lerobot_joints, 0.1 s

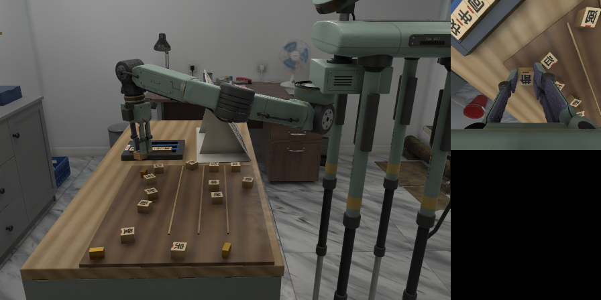R joints -46 105 85 79 75 102 90, 788 57 87, -6 4 -100, -82 57 7, 29. Torso joints 609. Base. Camera 519 1206 508, 0 -94 -35, -100 0 0
{"j1.pos": -45.9, "j2.pos": 105.5, "j3.pos": 85.0, "j4.pos": 79.4, "j5.pos": 75.3, "j6.pos": 101.6, "j7.pos": 89.6, "grip.pos": 24, "t1.pos": 608.5, "forward.pos": 0.0, "left.pos": 0.0, "turn_left.pos": 0.0}

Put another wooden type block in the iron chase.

{"j1.pos": -41.5, "j2.pos": 105.3, "j3.pos": 85.2, "j4.pos": 77.9, "j5.pos": 76.3, "j6.pos": 102.0, "j7.pos": 96.8, "grip.pos": 16, "t1.pos": 608.5, "forward.pos": -0.1, "left.pos": 0.1, "turn_left.pos": 0.0}
